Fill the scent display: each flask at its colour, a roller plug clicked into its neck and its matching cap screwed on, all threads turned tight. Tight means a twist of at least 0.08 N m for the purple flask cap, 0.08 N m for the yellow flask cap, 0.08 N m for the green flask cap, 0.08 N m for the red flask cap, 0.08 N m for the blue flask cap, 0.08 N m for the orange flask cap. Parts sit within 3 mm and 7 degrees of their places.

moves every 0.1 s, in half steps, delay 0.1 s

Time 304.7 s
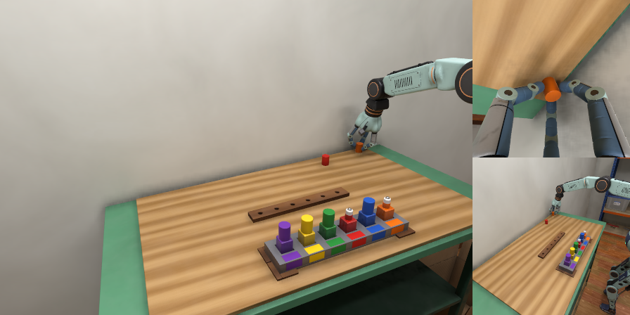C524 R623616526491595530462469587026t500480647i520512647m483510647e651536426

Rt500501500i499499500m500499500
Rt500508496i490494495m510494495
Rt500515492i481488489m520488488
Rt500521488i474485483m526485482
Ri475486484
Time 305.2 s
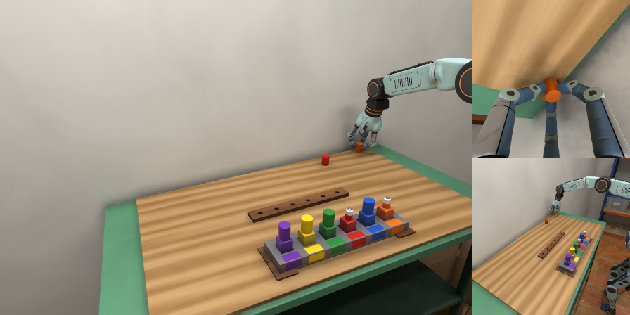C524 R623616526491595530462469587021t500483646i518510646m485509646e651536426

hold
Rm524486484
R500496500
R501474498500498500500
R499448496
R498416487500496500500
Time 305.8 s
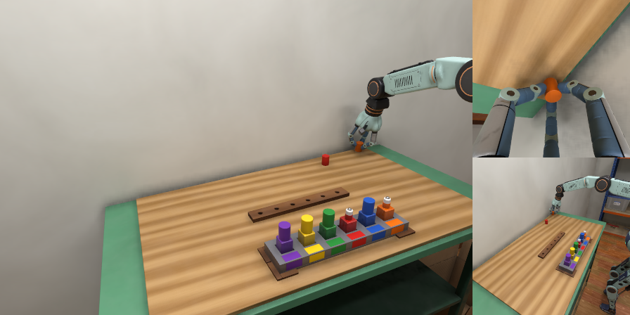C524 R623612526491595530461469587020t500483646i518510646m486509646e651532426

R494400473501494498500
R489406448500494500500
R482426423500494500500
R477454403498492499500
R474480392498492499500
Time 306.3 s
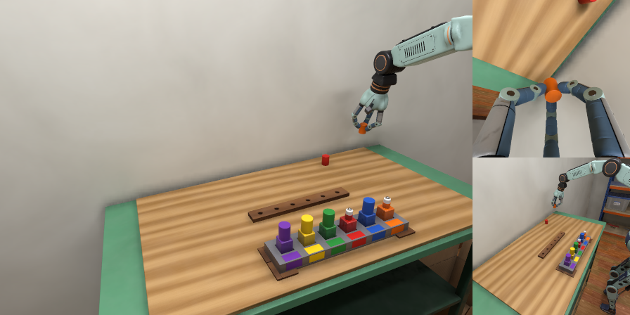C524 R619590513490595530456468584020t500483646i518510646m486509646e651500413

R474496387498494499500
R474500386498494499500
R475502384498494499500
R475502384498494499500
R474502386498494499500
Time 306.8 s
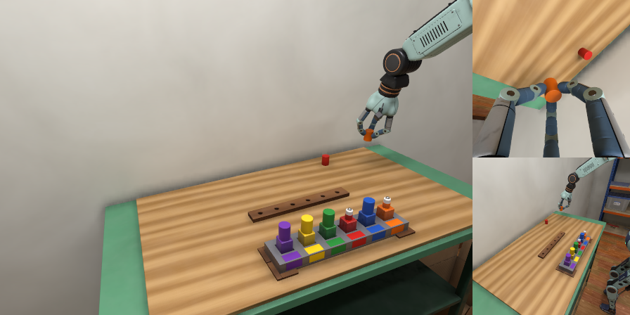C524 R612589482488595530451468581020t500483646i518510646m486509646e649480395

R474502386498492501500
R474502386498492501500
R474500387498494499500
R472500385498494499500
R474500387498494499500
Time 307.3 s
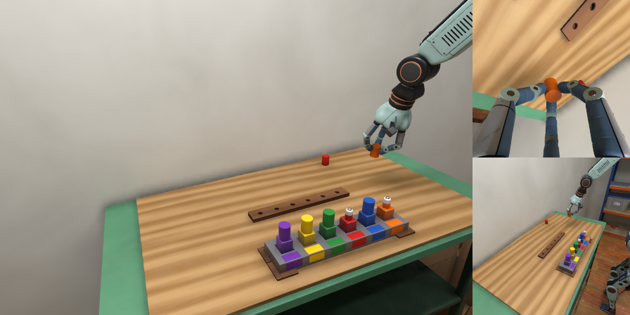C524 R605589451486595529446468578020t500483646i518510646m486509646e649469379

R474502387498494499500
R474502386498494499500
R474504386498492501500
R475506390498492501500t500519490i475487485
R479514416
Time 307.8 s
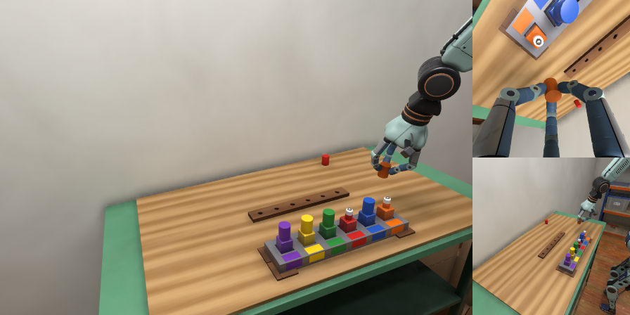C524 R598589420485595528442468575020t500483646i518510646m486509646e650463365

R485522445498496499500
R493518475
hold
hold
hold
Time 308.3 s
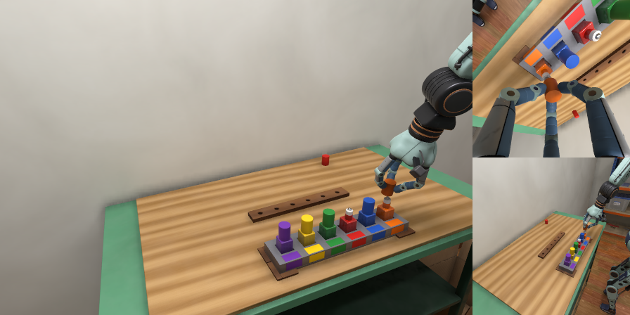C524 R596592410484595527440469574020t500483646i518510646m486509646e648463363

R500502500496500499500
R503504503489500497500
R503506505479500494500
R499508502485500495500
R498510499494500498500
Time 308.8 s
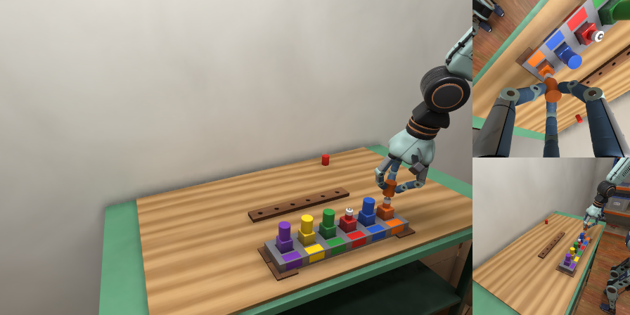C524 R596593410487598517439479576020t500483646i518510646m486509646e646464366

R501508498
R500506500
R500504500
R500504500
R500504500i474488485
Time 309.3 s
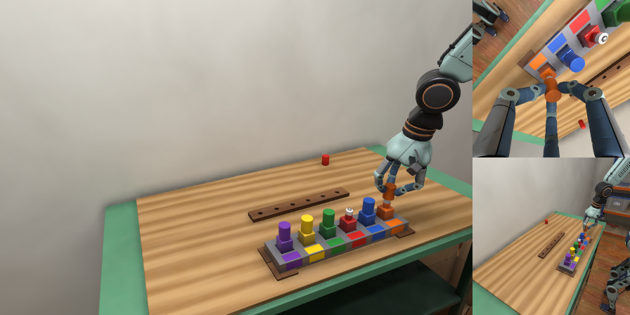C524 R596595410488598516439480577020t500483646i518510646m486509646e645465367

R500504500
R500506500
R500508500
R500510500499510502500
R498510499499526502500
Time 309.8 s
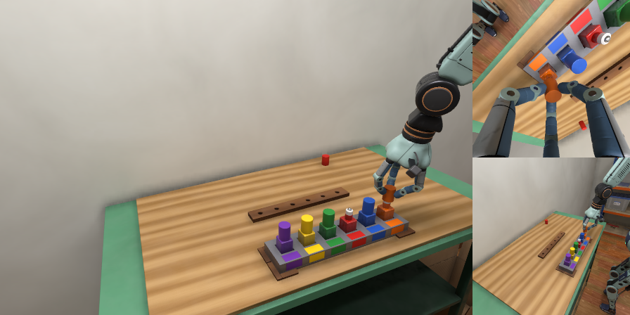C524 R596597410488598516440479577020t500483646i517511646m485509646e644466368

R499510498500548500500
R499508498500568500500
R496508499500586500500
R496510499498598499500
R496510501498604499500i476486484m525487483
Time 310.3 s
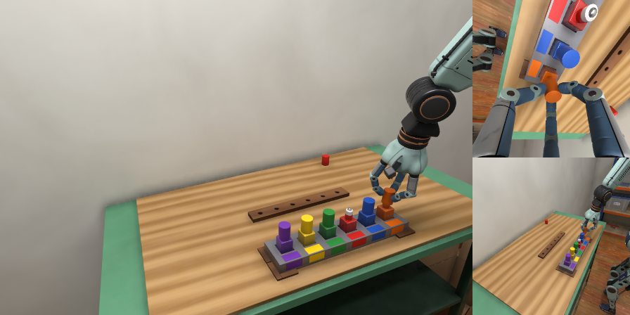C524 R596599409499598520493480598020t500483646i517511645m485508646e638468369

R496506501500606500500
R496506501500608500500
R498506501500608500500
R499506502500606500500
R499506504500608500500
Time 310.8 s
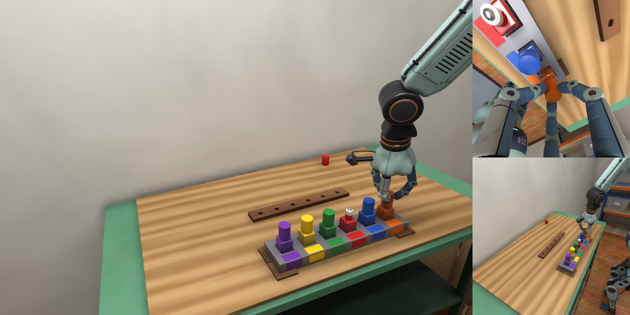C524 R595600409516598512579480559020t500483646i518510645m486509645e632473372

R501506504500606500500i474488484m523486484
R503506505500606500500
R503506505498584499500
R503506503498540499500
hold
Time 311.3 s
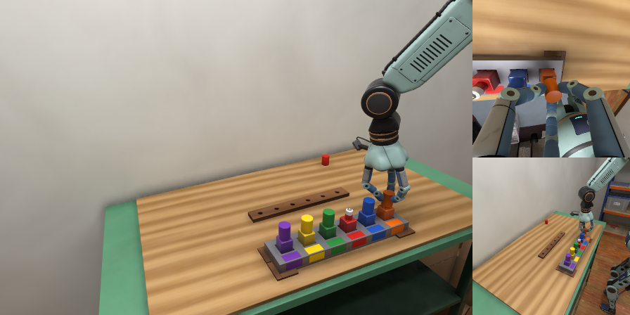C524 R595600410520598494596480479020t500483646i517510645m486509645e631477377

hold
R502500499500496500500t500514493i480490489m518489489
R504496501498488501500t500505498i493497497m507496497
R506494502496464507500t500499500i501500500m499501500
R504492501495438515500t500497500i503501500m498502500
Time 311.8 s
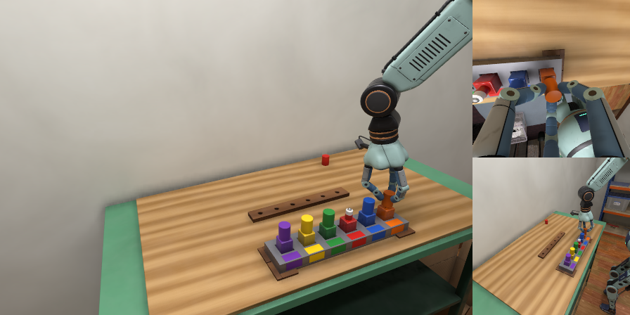C524 R595600410519598494597481485022t500482646i518511646m485509646e632475377

R502494499494416519500t500496500i503502500m497502500
R502498499494398519500
R504500501497392518500i501501500
R502500501499390516500i499499500
R500500500499390510500
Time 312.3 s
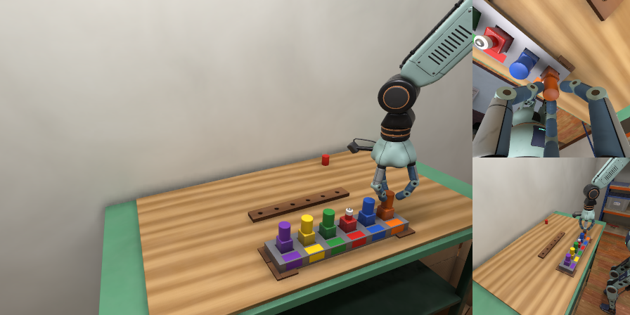C524 R596599410504600500576498565030t500478646i521513646m482511646e638471374

R500500500499390502500
R500500500500390500500
R500500500500392500500
R502500501501390498500t500499500m499501500
R500500500499390498500t500498500i501501500m498501500
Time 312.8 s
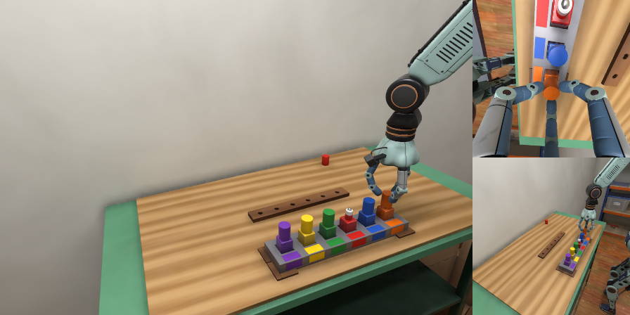C524 R595599410500600501484499599029t500478646i520512646m481511646e639470374

R500500500499390498500
R500500500501390498500
R500500500500392500500t500499500m499500500
R501500498498392499500i501500500m499500500
R500500500501392498500
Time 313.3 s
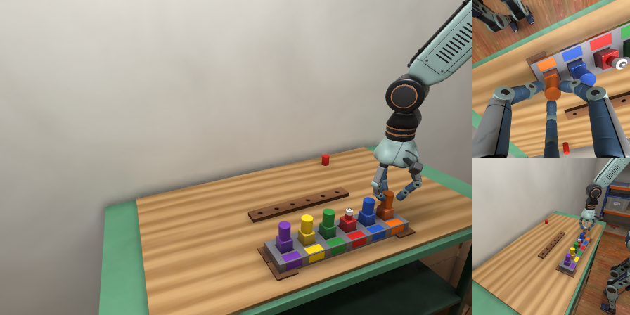C524 R595599410500600500407500537033t500476646i521512646m479512646e639470374

R500500500501392498500m499500500
R500500500501392498500
R500500500498390499500t500499501
R500500500498390499500
R500502500501392498500
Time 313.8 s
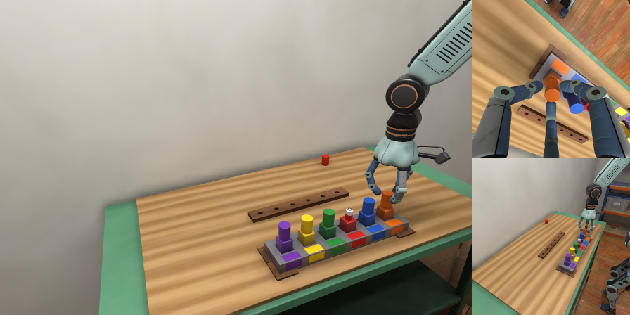C524 R595599410500600500421500439034t500475647i522512646m479512646e639470374

R500502500501390498500
R500500500500390500500
R500498500500390500500
R500500500501392498500
R500500500501390498500
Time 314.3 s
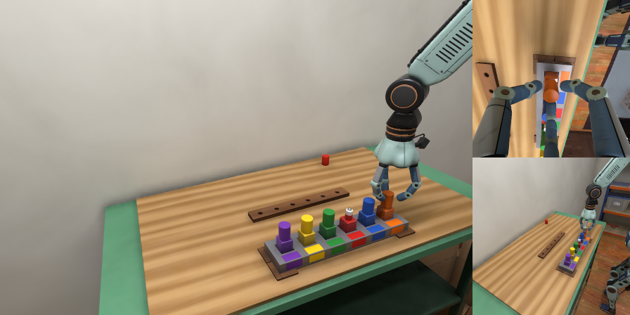C524 R595599410500600500511500401034t500474647i522512646m479512646e639470374

R500500500500400500500
R500500500500438500500
R500500500500478500500
R500500500
hold
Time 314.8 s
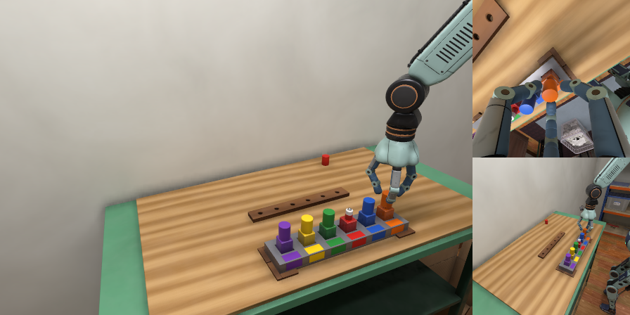C524 R595599410500600500565500424034t500474647i522512646m479512646e639470374

Rt500506500i497498501m503498501
R500500500498504499500
R500500500498508499500t500506499i496498500m504498500
R500500500500516500500t500506500i495497500m505497500
R500500500500528500500t500501500i495497500m501499500
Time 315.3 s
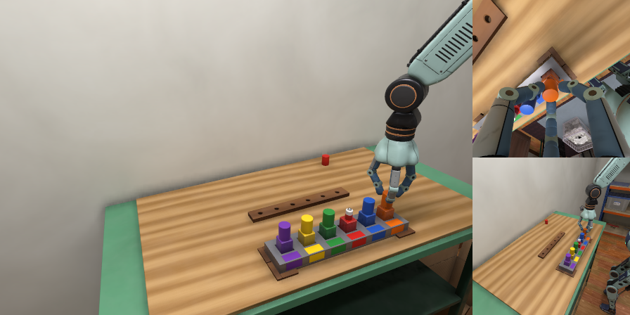C524 R595599410501600500559499419025t500480647i518510647m482511647e639470374

R500500500500548500500i495498500
R500502500500570500500t500506497i494497497m507495496
R500502500499592502500t500515493i486493492m518489491
R500502500499604502500t500523488i478488484m526484483
R500500500500610500500t500523488i476487483m527483482
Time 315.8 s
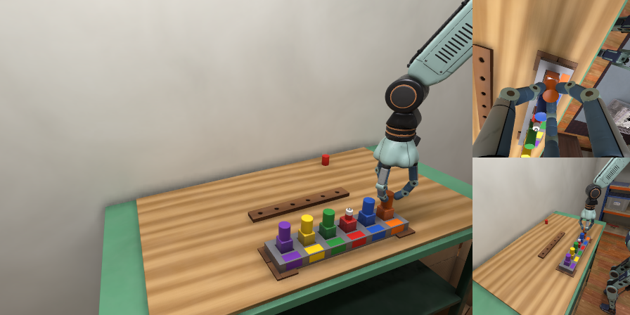C524 R595600410500600499493499400020t500482646i515508646m484511647e639471374

R500500500500612500500
R500500500500614500500
R500500500500612500500
R500500500500612500500m525482482
R500500500500612500500
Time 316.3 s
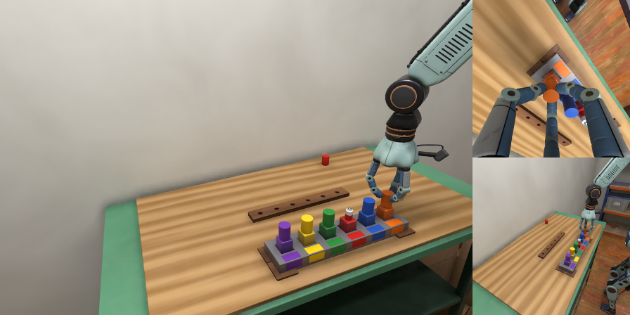C524 R595600410500600500410500456020t500483646i515508646m484511646e638471374

R500500500500612500500
R500500500500612500500
R500500500499612502500
R500500500499612502500
R502500501500612500500
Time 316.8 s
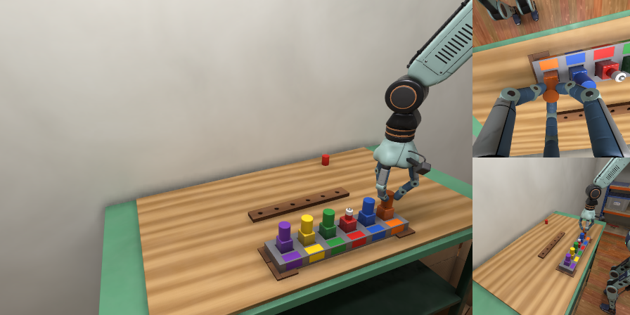C524 R595600410500600500418500557020t500483646i514508645m483510646e638471374

R502500501500612500500
R500500500500612500500
R500500500500612500500
R500500500500612500500
R500500500502612501500
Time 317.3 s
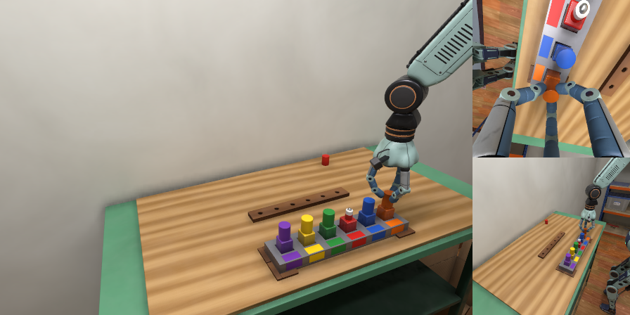C524 R595600410500600499508501600020t500483646i514508645m483510646e638471374

R502502501502612501500i477487485m525481482
R502502501500614500500
R502500501500612500500
R500500500500612500500
R500502500500612500500
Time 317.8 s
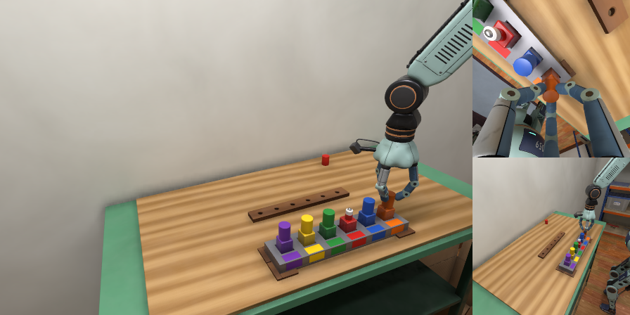C524 R595600410500600499591500542020t500483646i514508645m483510646e638471374

R500500500500612500500
R502500501500612500500
R502500501500604500500
R500500500500564500500
R500500500501524498500
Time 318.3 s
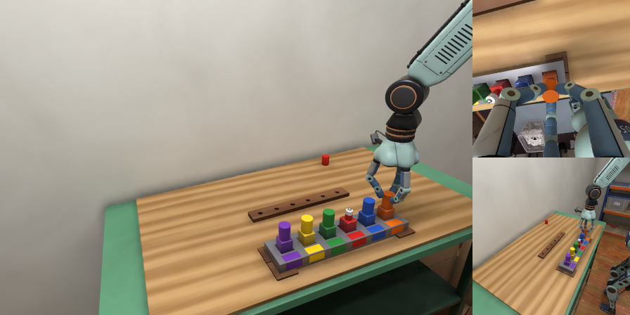C524 R595600410500600499589500455020t500483646i514508645m483510646e638471374

hold
hold
R501498498500496500500t500517492i483490490m520485488
R501498498500486500500t500506498i494496497m507495497
R499498498500462500500t500499500i501500500m499501500
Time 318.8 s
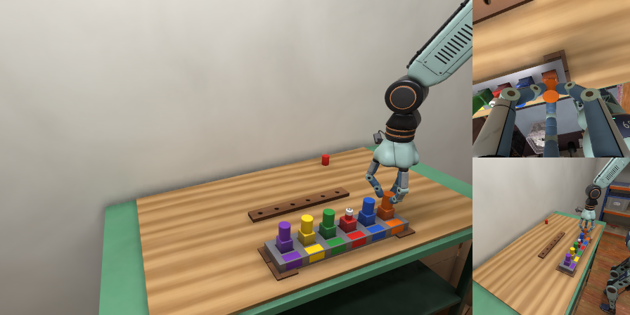C524 R595600410500600500591500458021t500482647i514509646m482510647e638471374

R499498498500436500500t500497500i503501500m498502500
R501498498502410501500t500495499i504502499m496502499
R501498498502394501500t500494499i506503500m496503499
R500500500501388498500t500495500m497502500
R500500500501386498500m499501500
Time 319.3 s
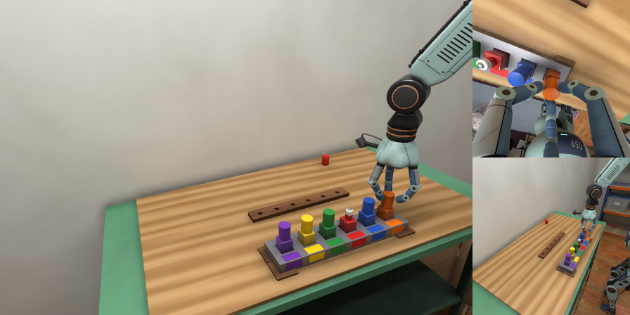C524 R595599409500600500592500539034t500475646i520512646m478513646e639470374

R500500500501386498500t500499500
R500500500500386500500
R500500500500386500500
R500500500501386498500
R500500500501386498500
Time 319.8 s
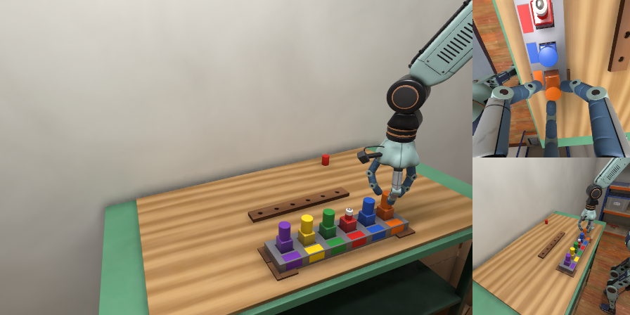C524 R595599409500600500510500599035t500474646i522512646m478513646e639470374

R500500500501384498500
R500500500500386500500
R500500500500384500500
R499500502501386498500
R499500502501386498500
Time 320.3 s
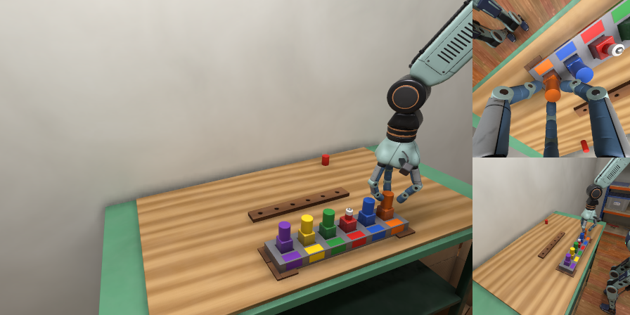C524 R595599409500600500417500556035t500474646i522512646m478513646e639470374

R500500500501384498500
R500500500501386498500
R500500500501386498500
R500500500501386498500
R500500500501386498500
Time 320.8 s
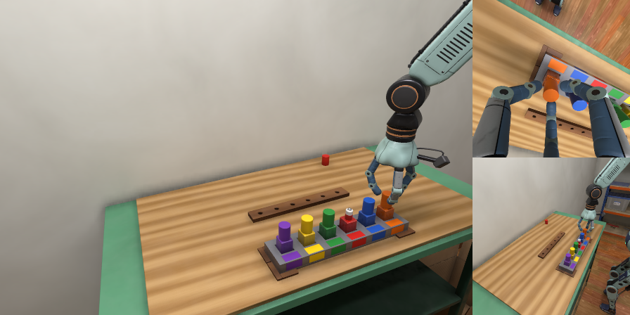C524 R595599409500600500411500454035t500474646i522512646m478513646e639470374

R500500500500384500500
R500500500500386500500
R500500500501388498500
R500500500501386498500
R500500500501386498500
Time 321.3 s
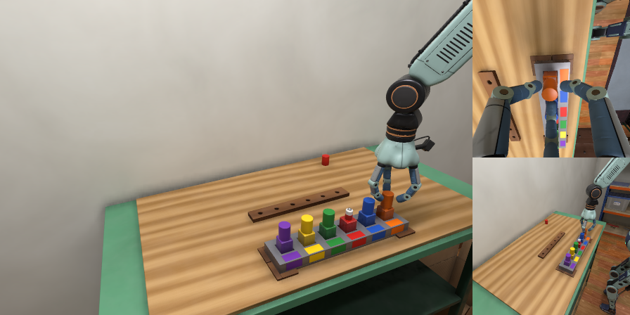C524 R595599409500600500498500400035t500474646i522512646m478513646e639470374

R500500500501384498500
R501500498500392500500
R501500498500432500500
R500500500
hold
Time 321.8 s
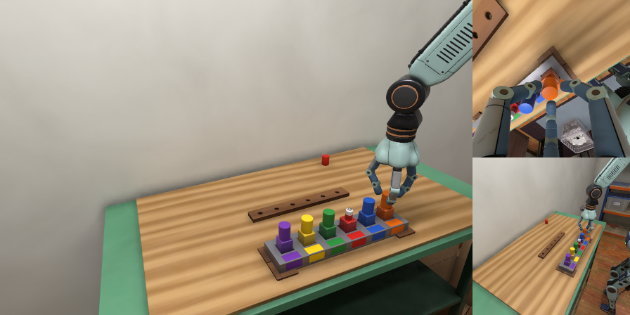C524 R595599409500600500565500424035t500474646i522512646m478513646e639470374

hold
R500500500500504500500t500504500i497498500m504498500
R502502501500508500500
R500502500500516500500t500504500m504498500
R499500502500528500500t500504500i497498500m504497500
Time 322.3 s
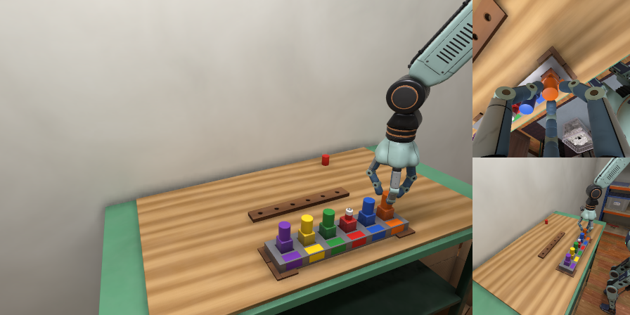C524 R595600409500600500560500420028t500478646i519511646m481511646e638470374

R499500502500550500500t500504500i497498500m504497500
R500502500499570502500t500504500i497498500m504497500
R501502498499590502500t500503499i496498499m504497498
R500500500500604500500t500510495i486493493m514492492
R500500500500612500500t500518491i477488486m523487485
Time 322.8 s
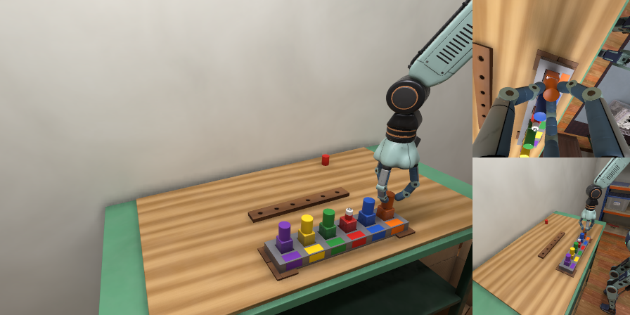C524 R595600409500600500493500400022t500481646i517509646m484510646e638471374

R500502500499612502500t500520489i475487483m525485483
R500502500499612502500m524485484
R500500500499610502500m523485484
R500500500500612500500
R500500500498614499500
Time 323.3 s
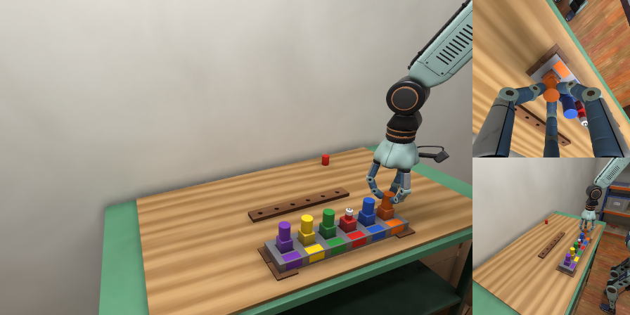C524 R595600409500600501410500456020t500482645i516509645m485509646e638471374

R500500500498612501500
R500500500499612502500
R502500501500614500500
R500500500500614500500
R500500500499612502500
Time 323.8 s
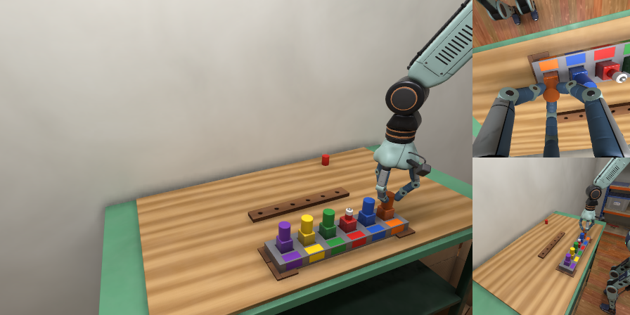C524 R595600409500600500418500557020t500482645i516509645m485509646e638471374

R501500498499610502500
R500498500499612502500
R500500500500614500500
R500500500500614500500
R500500500499612502500
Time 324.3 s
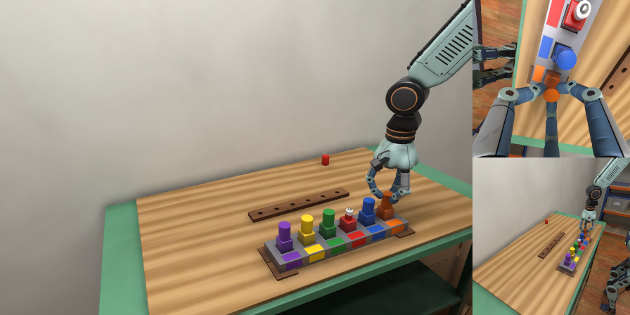C524 R595600409500600500508500600020t500482645i516509645m485509646e638471374

R500500500499612502500
R500500500499612502500
R500500500500612500500
R500498500500614500500
R500500500499614502500
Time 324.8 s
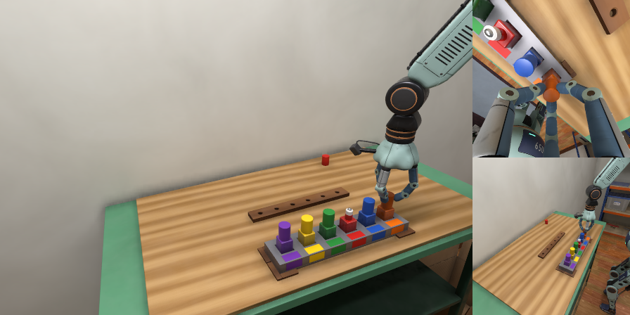C524 R595600409500600500590500543020t500482645i516509645m485509646e638471374

R502500499499612502500
R502500499500612500500
R500500500500604500500
R500500500500566500500
R500500500500524500500
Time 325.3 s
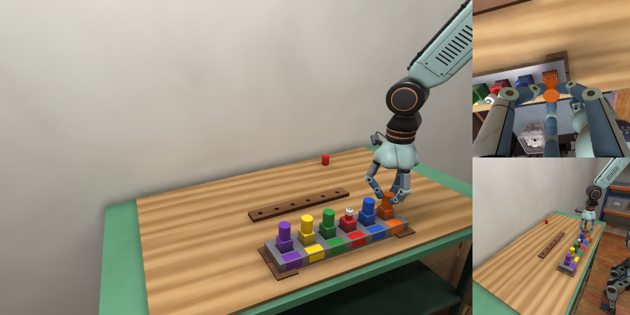C524 R595601409500600500589500455020t500482645i516509645m485509646e638471374

Rt500516492i478490488m520486487
Rt500512494i483493491m515488491
Rt500509496i487494494m512491494
R500498500500494500500t500503499i495498498m505497498
R502498501500486500500t500499500i501500500m500501500
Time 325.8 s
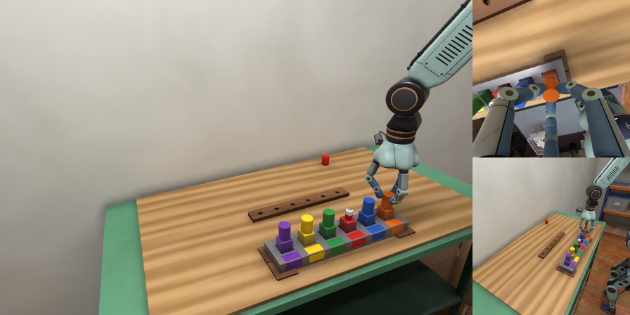C524 R595600409500600500589500455021t500481646i516509646m484509646e638471374

R502496501500462500500t500498500i503501500m498502500
R501496502500436500500t500497499i503501499m497502499
R499498502501412498500
R500500500501394498500i502501500
R501500498499388498500t500499500
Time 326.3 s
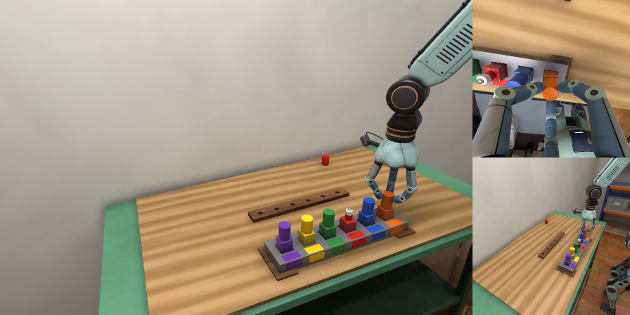C524 R595600410500600500598500519029t500477645i519511645m481511646e638471374

R500500500498388499500
R500500500500386500500
R500500500500386500500m499501501
R500500500500386500500t500498501i501501501m498501501
R500500500500386500500
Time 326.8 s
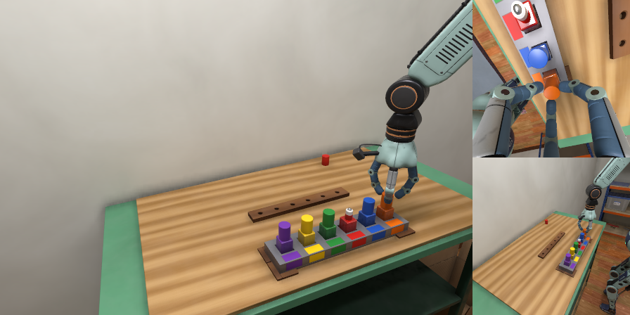C524 R595600409500600500531500595031t500477646i520511646m480512646e638471374

R500500500500386500500
R500500500501386498500i501501500
R500500500501386498500
R500500500500384500500
R500500500500386500500
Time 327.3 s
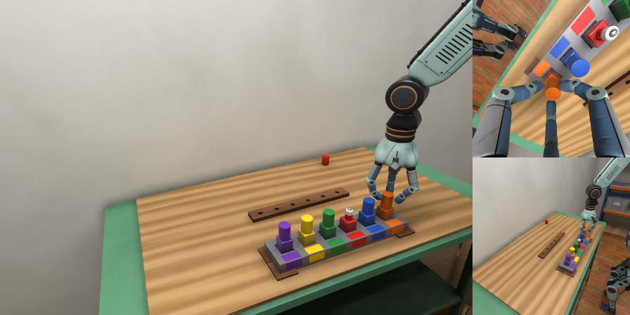C524 R595600409500600500431500573034t500475646i522512646m479512646e638471374

R500500500500386500500m499501500
R500500500501386498500
R500500500501386498500t500499500
R500500500500384500500
R500500500500386500500
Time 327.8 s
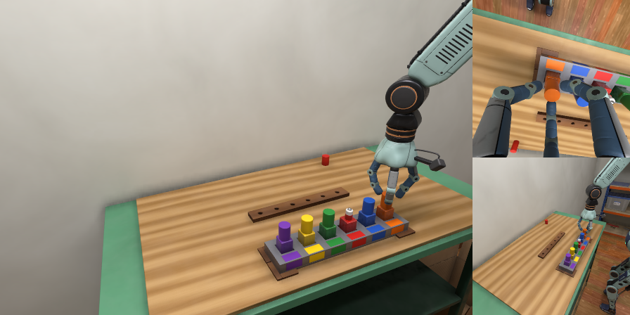C524 R595600409500600500404500474035t500475646i522513646m478513646e638471374

R500500500501386498500
R500500500501384498500
R500502500500386500500
R500500500500386500500
R500500500500386500500
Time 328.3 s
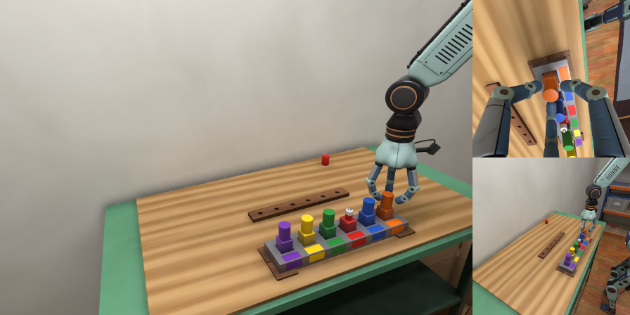C524 R595600409500600500476500403035t500474646i522513646m478513646e638471374

R500500500500384500500
R500500500500384500500
R500500500500394500500
R500500500500434500500
hold
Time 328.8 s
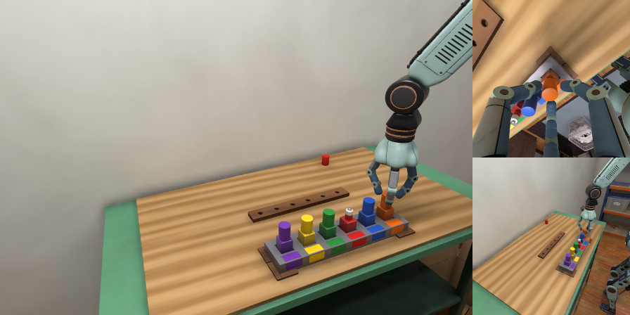C524 R595600409500600499564499423035t500474646i522513646m478513646e638471374

R500500500500496500500
hold
hold
R502500499502504501500t500504500i496498500m504497500
R502500499502510501500
